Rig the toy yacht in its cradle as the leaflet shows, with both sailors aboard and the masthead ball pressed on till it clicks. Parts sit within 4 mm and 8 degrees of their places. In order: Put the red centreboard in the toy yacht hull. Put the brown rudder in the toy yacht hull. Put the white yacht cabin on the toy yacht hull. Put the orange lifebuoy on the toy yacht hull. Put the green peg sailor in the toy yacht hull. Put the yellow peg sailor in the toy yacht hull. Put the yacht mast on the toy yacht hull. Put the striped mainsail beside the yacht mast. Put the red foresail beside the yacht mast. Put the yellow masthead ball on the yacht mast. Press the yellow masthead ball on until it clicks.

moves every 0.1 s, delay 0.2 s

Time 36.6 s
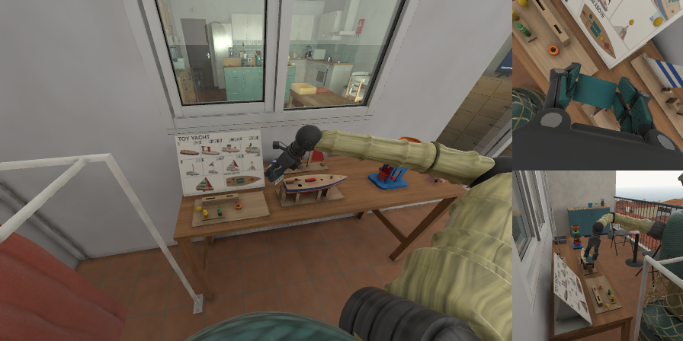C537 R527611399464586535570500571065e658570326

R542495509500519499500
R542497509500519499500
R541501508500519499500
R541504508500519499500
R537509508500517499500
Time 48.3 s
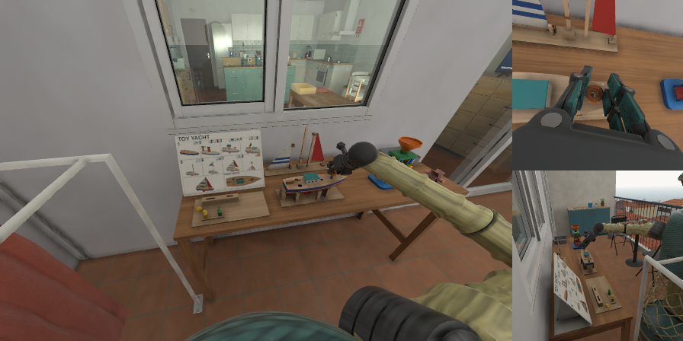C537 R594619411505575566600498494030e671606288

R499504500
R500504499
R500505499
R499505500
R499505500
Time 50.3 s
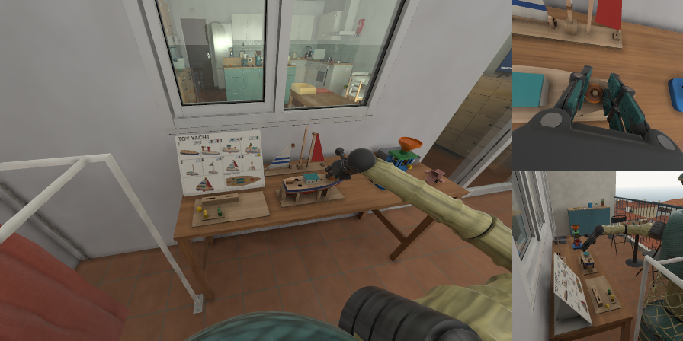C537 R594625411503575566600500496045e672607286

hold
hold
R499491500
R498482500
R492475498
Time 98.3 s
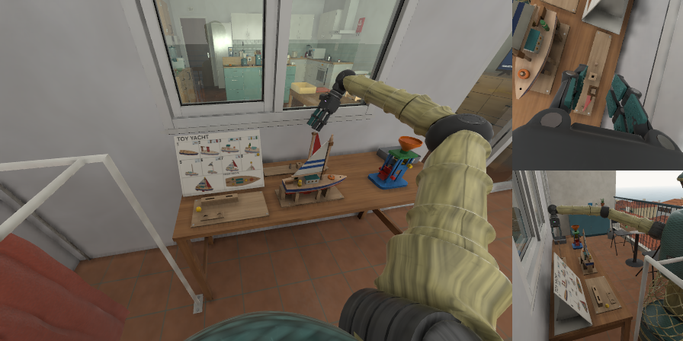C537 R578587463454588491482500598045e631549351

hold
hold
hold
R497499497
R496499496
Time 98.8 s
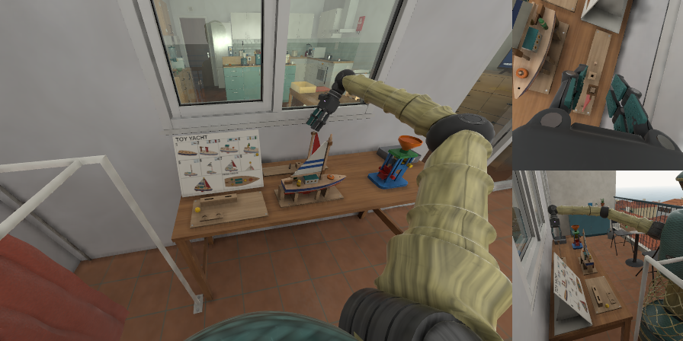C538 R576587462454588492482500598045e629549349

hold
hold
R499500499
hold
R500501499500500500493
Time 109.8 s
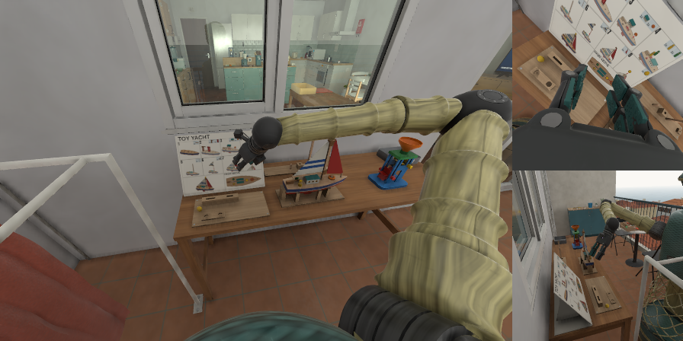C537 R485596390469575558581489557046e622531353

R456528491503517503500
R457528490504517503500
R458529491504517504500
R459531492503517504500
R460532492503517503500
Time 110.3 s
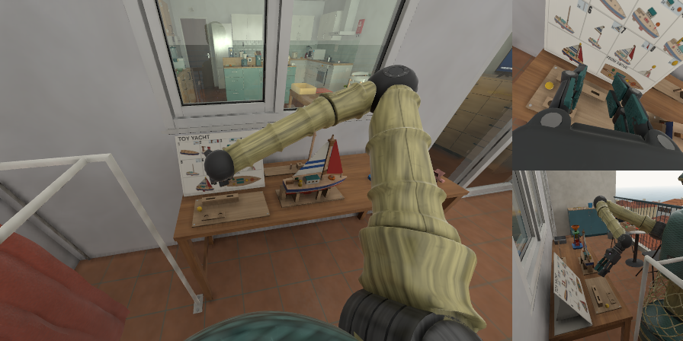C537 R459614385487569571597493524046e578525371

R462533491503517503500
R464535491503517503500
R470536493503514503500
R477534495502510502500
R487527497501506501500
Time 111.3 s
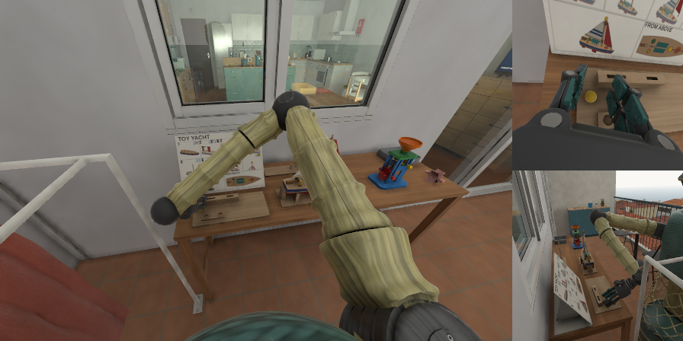C537 R437640380508564576600498491046e528541380

hold
hold
hold
R500500500
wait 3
R499507500501501500490
R499514499501501500487
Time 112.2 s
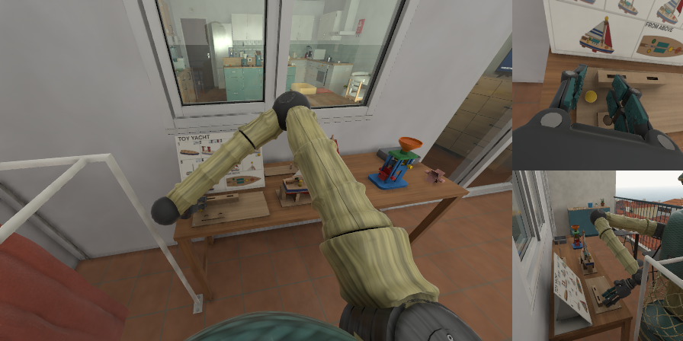C537 R437640380508564576600498491046e528542380

R499517499500500500500
R499514499
R500508499
hold
hold
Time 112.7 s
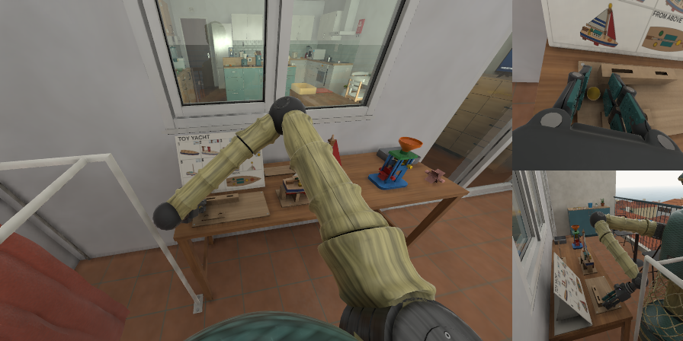C537 R437647380508564576600499490033e525546380

R500499500500500500467
hold
hold
hold
hold
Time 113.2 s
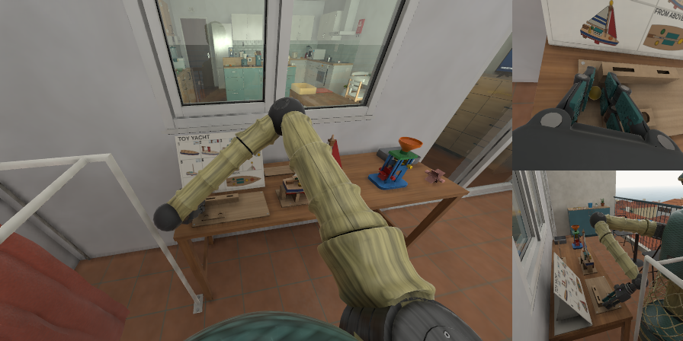C537 R437647380508564576600499490020e525546380

hold
R500491500
R503480500
R513469501500499500500
R524463503
R533461505500499500500
R538463506500498500500
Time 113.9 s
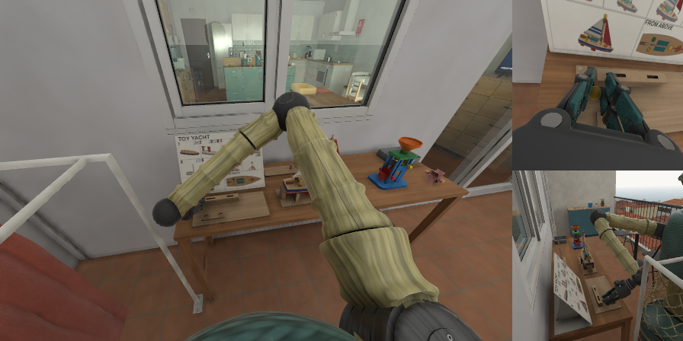C537 R441637381507564577600499492020e535538379

R541465506500498500500e559481494
R543467506500498500500
R544470507500498500500
R544471507500498499500
R545472506500498499500
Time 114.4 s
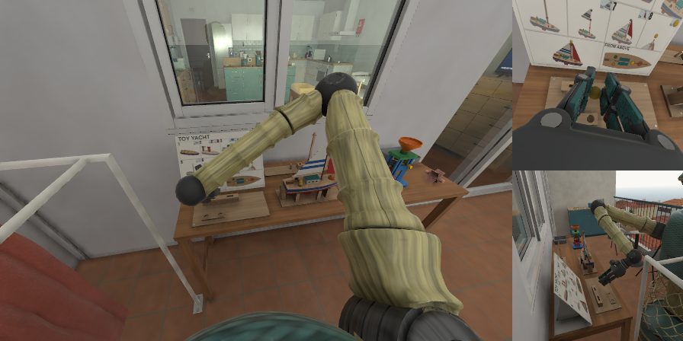C537 R465616384503564577600500496020e567527375

R546472506500498500500
R546473507500498500500
R546474507500498499500
R546474507500498499500
R546474507500498500500
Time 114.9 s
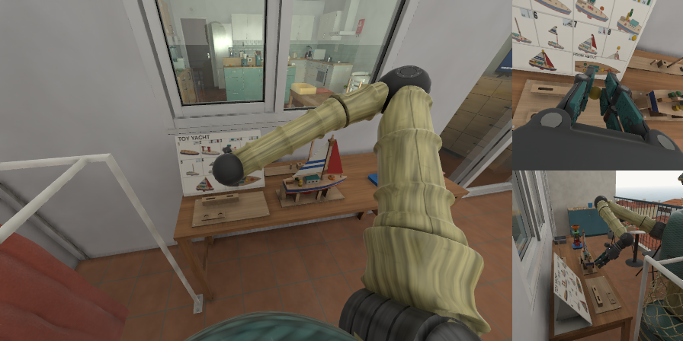C537 R488602387500565576600499501020e604526362

R547475507501498500500
R547476507501498500500
R547476507500498499500
R547476507500498499500
R547476508500498500500
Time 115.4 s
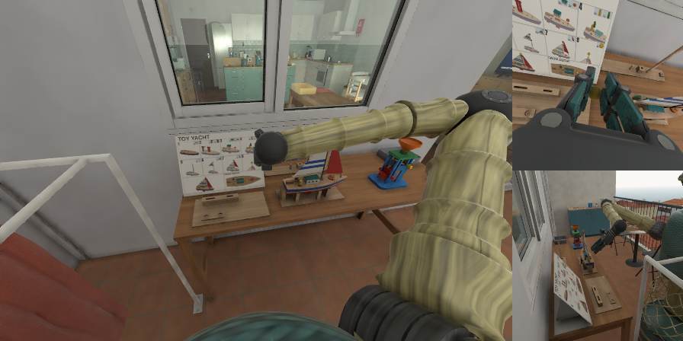C537 R514588391496565576600500505020e639540342

R548477508500498500500
R548477508501498499500
R548478507501498499500
R548478507
R548478508500499500500
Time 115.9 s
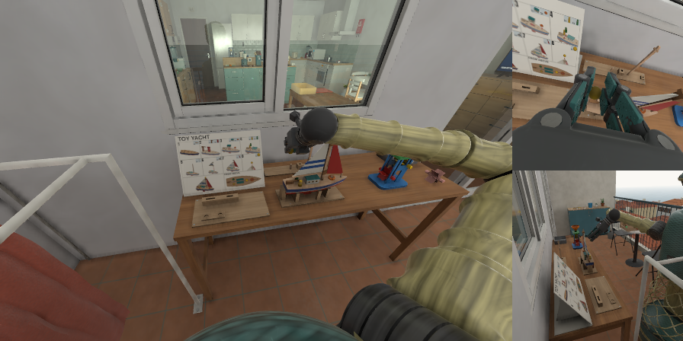C537 R540576395492565576599499511020e660569322

R548480508500498499500e513542476
R549481508501498499500e509536477
R546483507e507529480
R541486506500499500500
R530494505
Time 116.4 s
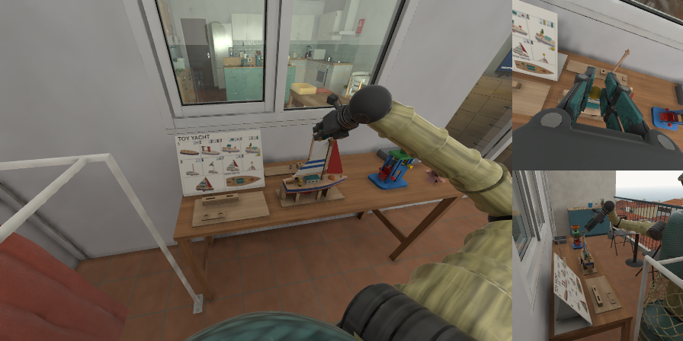C537 R570564399489565575599499515020e667592309

R519500503
R508501502
R501500500
hold
hold
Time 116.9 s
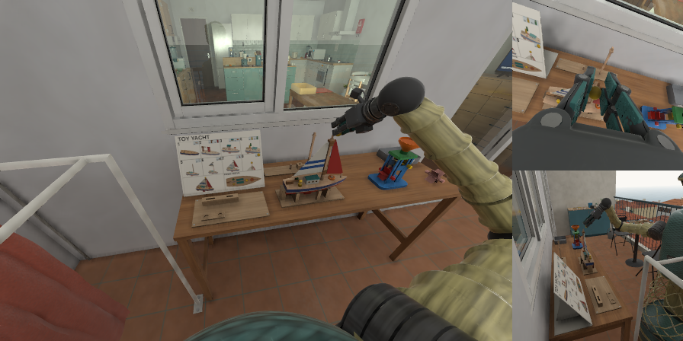C537 R580563400488565575599499516020e667598305

hold
hold
R498499499
hold
hold
hold
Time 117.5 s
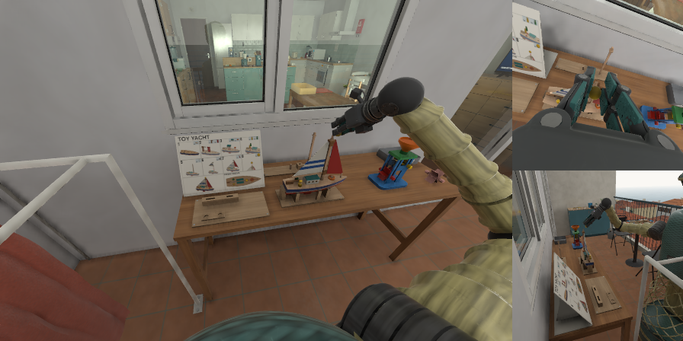C537 R579563400488565575599499516020e667598305

R499501507500499500500
R499502514500498500500
R499503517500498500500
R499502516501498500500
R499501509
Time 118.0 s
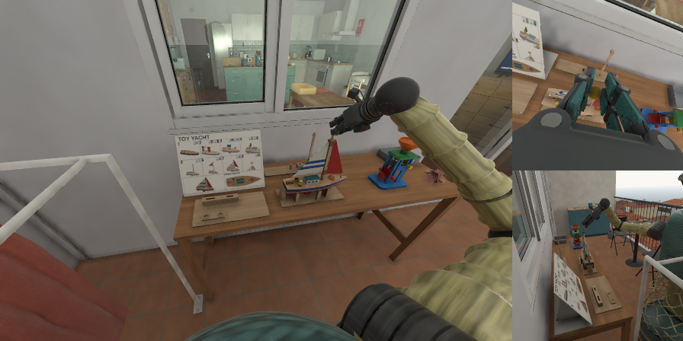C537 R579564406486565574598499518020e667597306

hold
hold
hold
R499500500
R499501500
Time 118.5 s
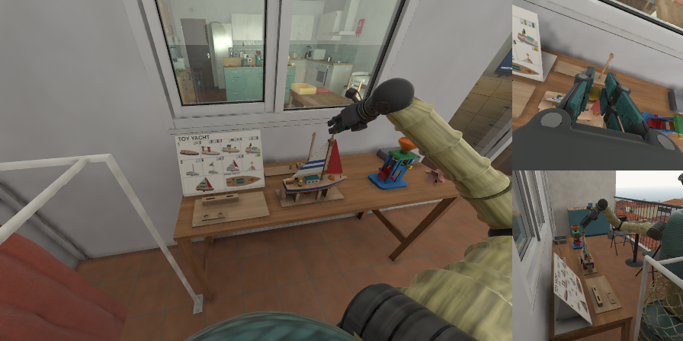C537 R579564408486565575598499519020e667596306

R499503499
R500504499
R500505500
R499504500
hold
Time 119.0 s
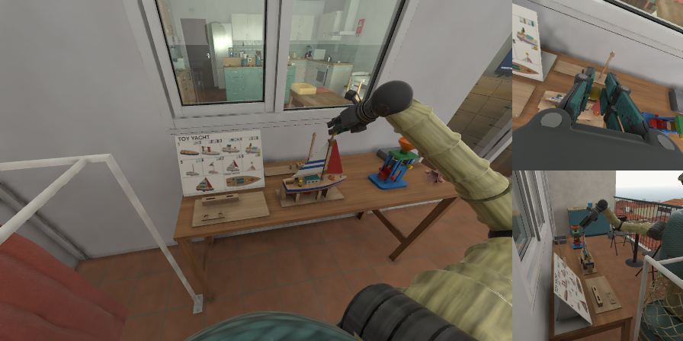C537 R579567408486565575598499519020e667597305

hold
hold
R502501500
R503502500
R504503500
R504504500
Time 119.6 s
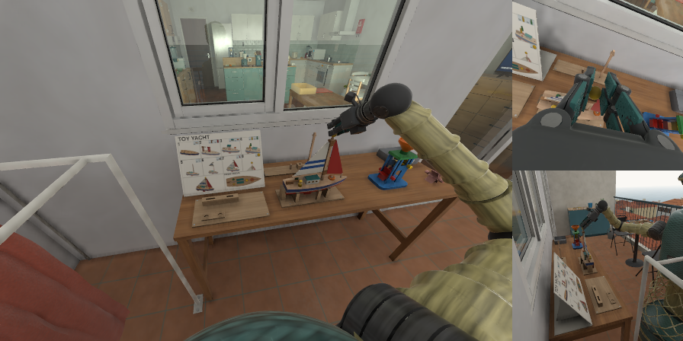C537 R580567408486565575598499519020e667598305

R502505500
R500505500
R499506500
R499508500
R500509501
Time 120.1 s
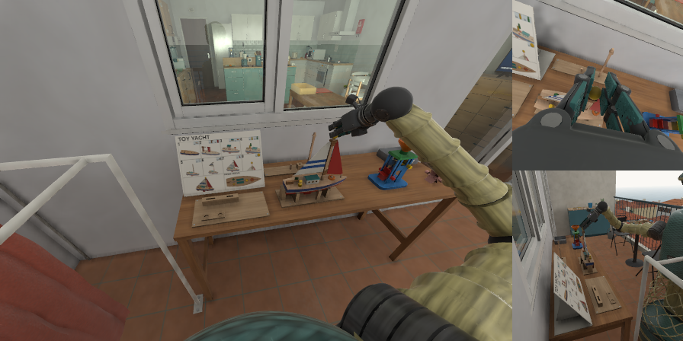C537 R581569408486564575598499519020e668601303

hold
hold
R499506501
hold
R499505502498500500500
R499503502498500502500
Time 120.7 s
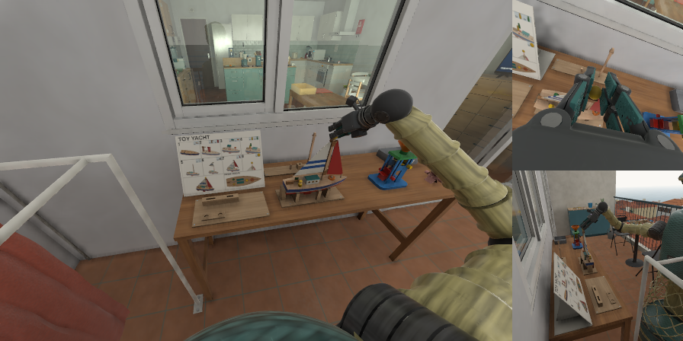C537 R581570408486564575598500519020e668602303

R500502502498500503500
R500500501498500503500
hold
R499500500500500501520
hold
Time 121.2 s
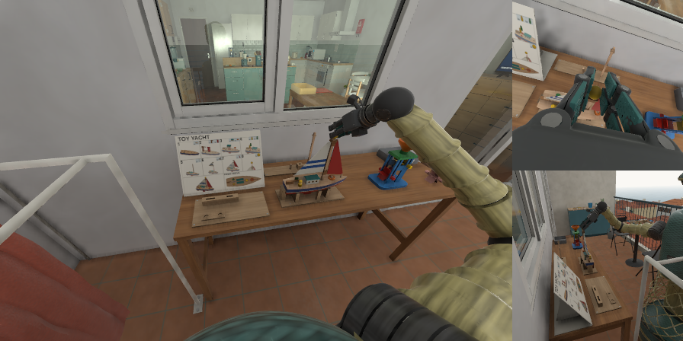C537 R581570408484565574598503519020e668601303

hold
hold
R499498499500500500503
R499491497
R500483495500500500503
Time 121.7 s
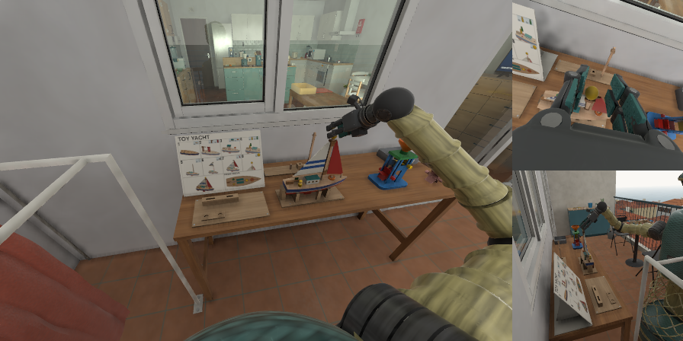C537 R581570408483565574598504519043e668602303

R501477490
R503474483
R505473473e502494498
R507474467e502496496
R506479471e501497497
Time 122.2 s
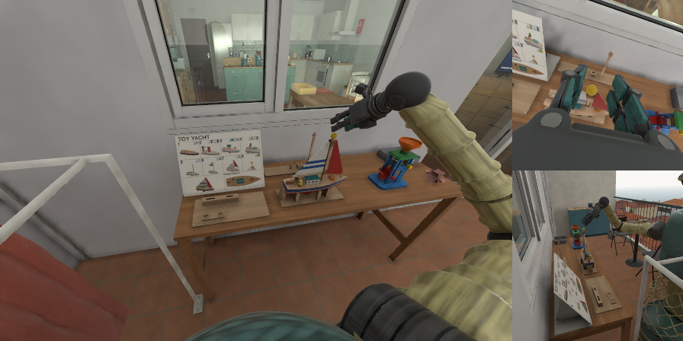C537 R583557400483565574598504519046e668598304

R503486479e500499499
R501494490
hold
R500500500
hold
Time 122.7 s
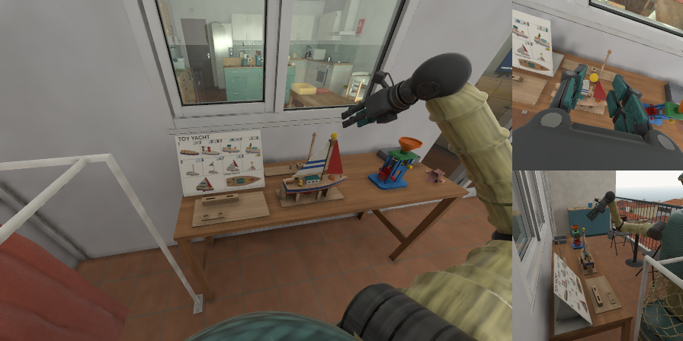C537 R585551391483565574598504519046e668598303

R499500500499500499500
R498502504497500498500
R496506510494501498497
R493510519490501497500
R491514525487500495495
R490516528486500494500
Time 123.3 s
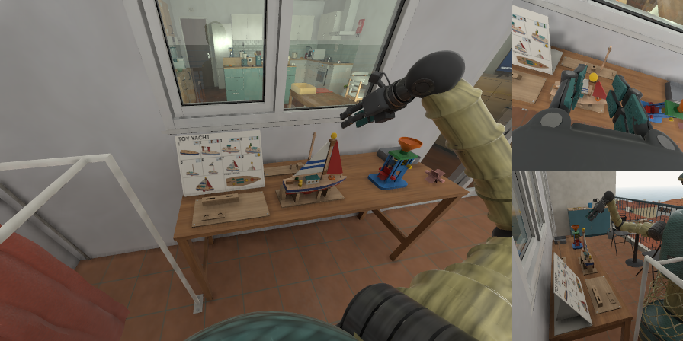C537 R583554396486572568598503518046e667592307

R491516526486501494500
R493515520489501495495
R495515513493500497495
R498515507497500499500
R499515502
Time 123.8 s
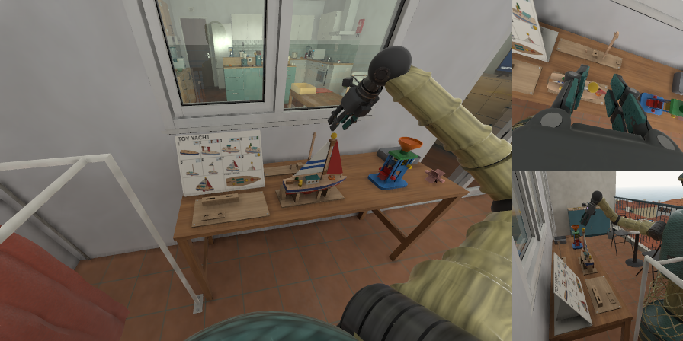C537 R580562408493586551598498517037e664577316

R499515499
R499513499500500500500
R499507499
R499502499500500500497
hold
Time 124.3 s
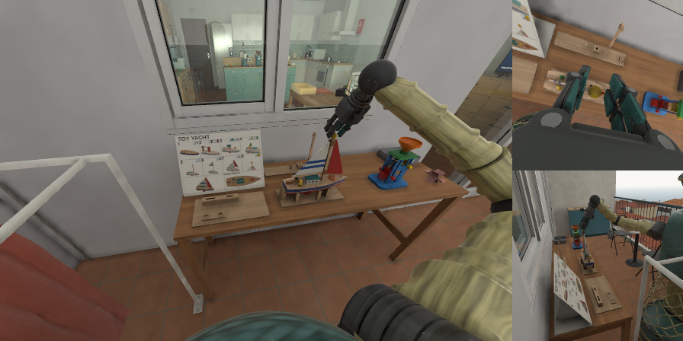C537 R579570409493587549598498517036e665580314

R500499500500500500465
R500499500
hold
hold
hold
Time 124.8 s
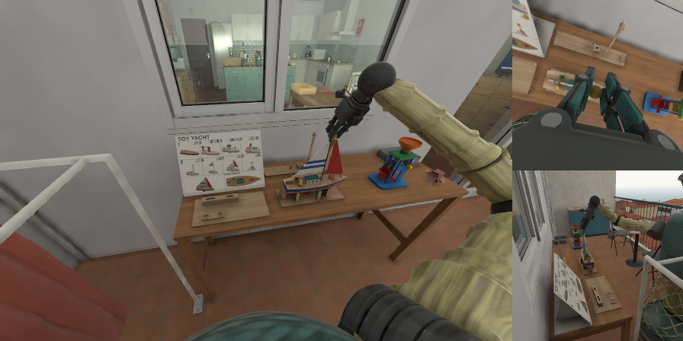C537 R579570409493587549598498517020e665580314

hold
R501499500500500501500
R502499501499500503500
R502500502499501504500
R502500502499501504500
hold
R500500500500500501520
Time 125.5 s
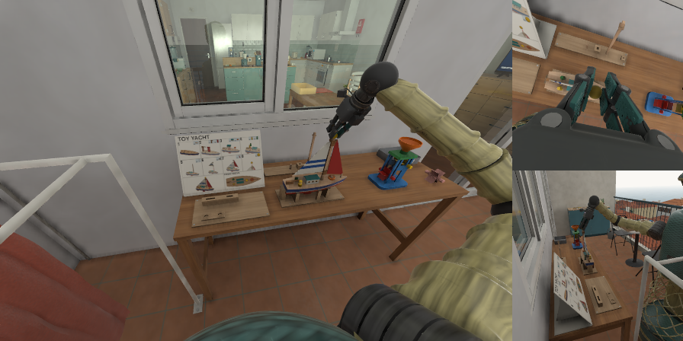C537 R581570410490587548599503516020e665581314

hold
R499499499
R499499499
R499498499500500500503
R500491498
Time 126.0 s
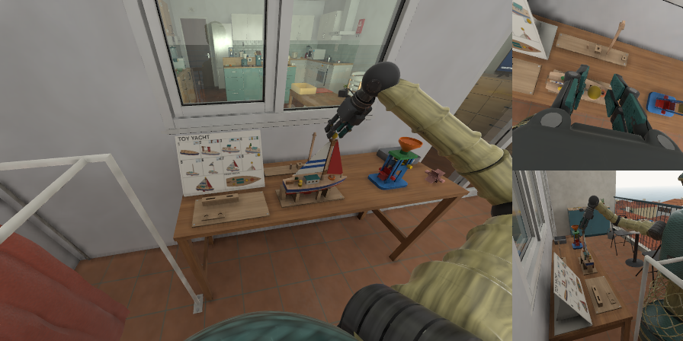C537 R581570410489587548599503516040e665582313

R500483495500500500503
R501477489
R502474483
R504472474
R506474467
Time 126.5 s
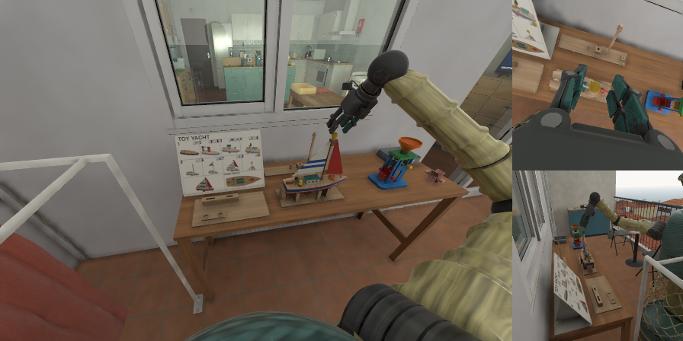C537 R582561405489587548599503516046e665580314

R505480470
R503486479
R501493490499500500500
R500498496
hold
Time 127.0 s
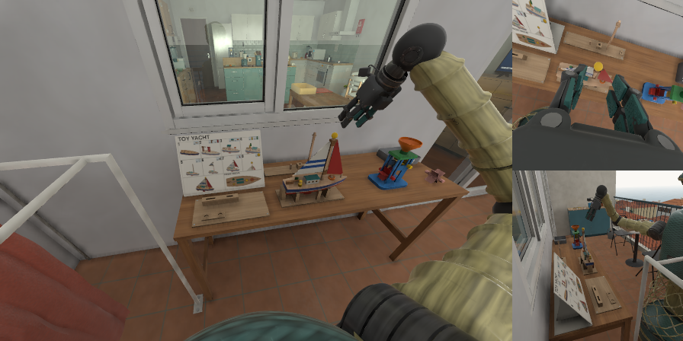C537 R584551393489587548599503516046e665581313

hold
hold
hold
hold
hold
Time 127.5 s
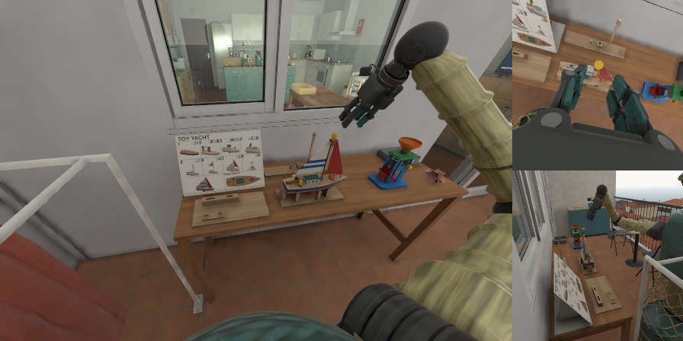C537 R584551393489587548599504516046e665581313

hold
hold
hold
hold
hold
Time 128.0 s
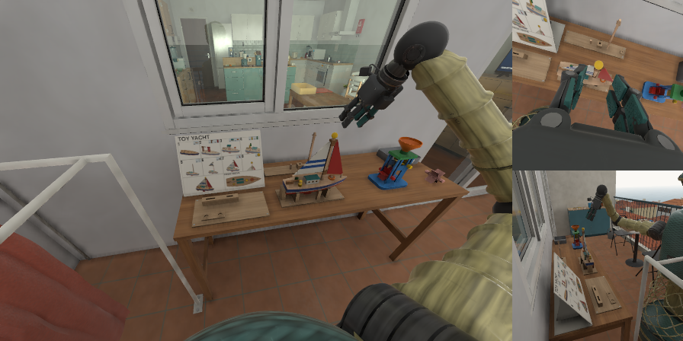C537 R584551393489587548599504516046e665581313

done
